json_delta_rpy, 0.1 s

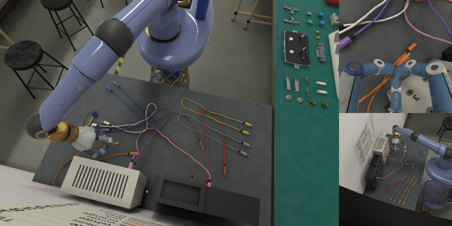R 597 -92 69, -12 53 -84, 76 60 27, 1, tips 0 -9 133, 6 3 130, -8 6 133. Base. Camera 727 165 809, -39 -7 -92, -22 98 2

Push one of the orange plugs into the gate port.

{"arm": {"position": {"x": 0.0, "y": 0.0, "z": 14.7}}}
